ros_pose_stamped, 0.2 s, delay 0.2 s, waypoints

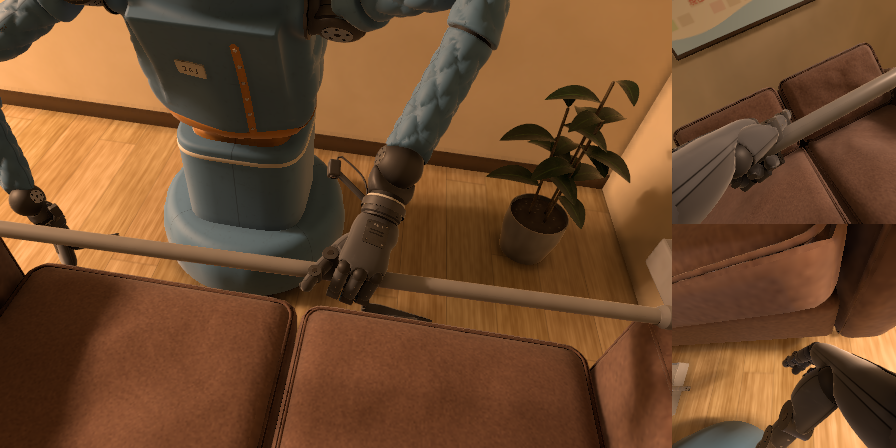R 426 -250 293, -40 73 -55, 75 -9 -66, 96, tips 17 -13 122, 29 106 123, 6 107 125, -18 107 121. L 704 326 678, 35 -26 -90, -93 -2 -36, 0, tips 66 -96 78, 24 -39 74, 6 -38 67, -13 -37 62. Camera 1129 352 1296, -68 -5 -73, -14 99 6
right_pose: {position: {x: 0.4255, y: -0.2500, z: 0.2934}, orientation: {x: -0.737, y: -0.482, z: -0.037, w: 0.473}}
right_gripper: {position: 0.0960}
right_thumb: {thumb_x: 0.0169, thumb_y: -0.0127, thumb_z: 0.1219}
right_index: {index_x: 0.0291, index_y: 0.1060, index_z: 0.1235}
right_middle: {middle_x: 0.0056, middle_y: 0.1070, middle_z: 0.1246}
right_ring: {ring_x: -0.0180, ring_y: 0.1068, ring_z: 0.1211}
left_pose: {position: {x: 0.7035, y: 0.3260, z: 0.6776}, orientation: {x: -0.679, y: 0.699, z: -0.221, w: 0.036}}
left_gripper: {position: 0.0000}
left_thumb: {thumb_x: 0.0664, thumb_y: -0.0959, thumb_z: 0.0782}
left_index: {index_x: 0.0241, index_y: -0.0386, index_z: 0.0744}
left_middle: {middle_x: 0.0056, middle_y: -0.0376, middle_z: 0.0666}
left_ring: {ring_x: -0.0129, ring_y: -0.0373, ring_z: 0.0616}

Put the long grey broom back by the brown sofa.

right_pose: {position: {x: 0.4252, y: -0.2501, z: 0.2937}, orientation: {x: -0.737, y: -0.482, z: -0.037, w: 0.473}}
right_index: {index_x: 0.0291, index_y: 0.1059, index_z: 0.1235}
left_pose: {position: {x: 0.6954, y: 0.3106, z: 0.6577}, orientation: {x: -0.686, y: 0.698, z: -0.204, w: 0.027}}
left_thumb: {thumb_x: 0.0674, thumb_y: -0.0952, thumb_z: 0.0795}
left_index: {index_x: 0.0242, index_y: -0.0391, index_z: 0.0727}
left_middle: {middle_x: 0.0056, middle_y: -0.0404, middle_z: 0.0655}
left_ring: {ring_x: -0.0130, ring_y: -0.0385, ring_z: 0.0558}
